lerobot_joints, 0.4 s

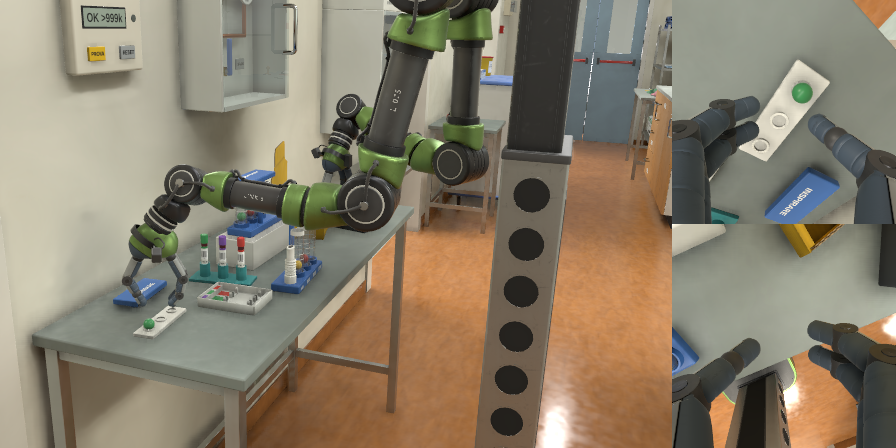R joints 23 -9 119 36 -106 94, 396 -305 141, 3 -13 -99, -31 -94 11, 39, tips 0 -28 145, 12 27 146, -12 27 146. L joints 6 5 91 -18 -60 -150, 553 302 68, -1 -1 -100, 85 53 -1, 40, tips 0 29 146, 12 -28 147, -12 -28 146. Torso joints 704. Base. Camera -166 1354 593, 31 -91 -28, -94 -33 3
{"right_j1.pos": 23.4, "right_j2.pos": -9.4, "right_j3.pos": 119.2, "right_j4.pos": 35.5, "right_j5.pos": -106.2, "right_j6.pos": 94.5, "right_grip.pos": 31, "right_thumb_x.pos": 0.0, "right_thumb_y.pos": -28.5, "right_thumb_z.pos": 145.2, "right_index_x.pos": 11.5, "right_index_y.pos": 27.3, "right_index_z.pos": 146.3, "right_middle_x.pos": -11.5, "right_middle_y.pos": 27.5, "right_middle_z.pos": 146.4, "left_j1.pos": 6.3, "left_j2.pos": 5.1, "left_j3.pos": 90.7, "left_j4.pos": -18.4, "left_j5.pos": -60.3, "left_j6.pos": -150.1, "left_grip.pos": 31, "left_thumb_x.pos": 0.0, "left_thumb_y.pos": 28.8, "left_thumb_z.pos": 145.8, "left_index_x.pos": 11.5, "left_index_y.pos": -27.8, "left_index_z.pos": 146.5, "left_middle_x.pos": -11.5, "left_middle_y.pos": -28.0, "left_middle_z.pos": 146.4, "t1.pos": 704.1, "forward.pos": 0.0, "left.pos": 0.0, "turn_left.pos": 0.0}

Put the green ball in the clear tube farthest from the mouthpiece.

{"right_j1.pos": 23.4, "right_j2.pos": -9.4, "right_j3.pos": 119.3, "right_j4.pos": 35.5, "right_j5.pos": -106.2, "right_j6.pos": 94.5, "right_grip.pos": 31, "right_thumb_x.pos": 0.0, "right_thumb_y.pos": -27.9, "right_thumb_z.pos": 145.3, "right_index_x.pos": 11.5, "right_index_y.pos": 27.4, "right_index_z.pos": 146.2, "right_middle_x.pos": -11.5, "right_middle_y.pos": 27.4, "right_middle_z.pos": 146.4, "left_j1.pos": 8.6, "left_j2.pos": 6.5, "left_j3.pos": 86.8, "left_j4.pos": -17.7, "left_j5.pos": -56.9, "left_j6.pos": -151.7, "left_grip.pos": 31, "left_thumb_x.pos": 0.0, "left_thumb_y.pos": 28.8, "left_thumb_z.pos": 145.8, "left_index_x.pos": 11.5, "left_index_y.pos": -27.9, "left_index_z.pos": 146.5, "left_middle_x.pos": -11.5, "left_middle_y.pos": -28.1, "left_middle_z.pos": 146.4, "t1.pos": 704.1, "forward.pos": -0.1, "left.pos": -0.1, "turn_left.pos": 0.0}
